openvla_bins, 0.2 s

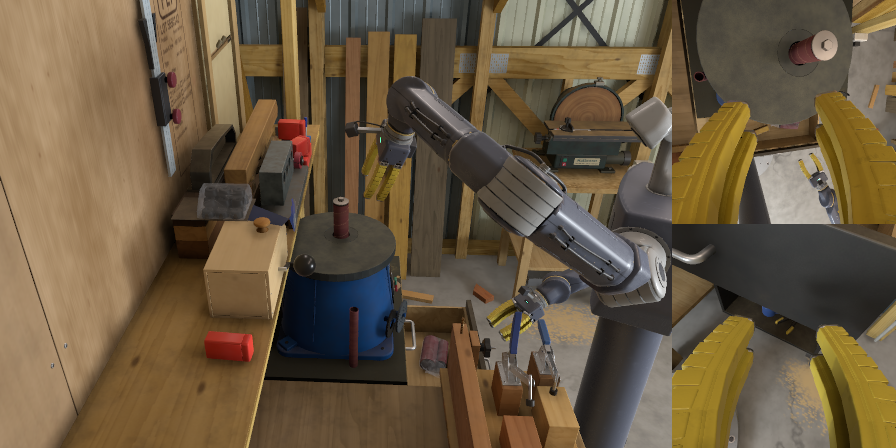R 523 342 1918, -82 57 -2, -34 -47 81, 50. L 83 -89 1331, -29 64 71, -3 -75 66, 53. Camera 1972, -1 -86 -50

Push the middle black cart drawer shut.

113 131 133 125 134 132 115 128 128 128 128 128 128 120
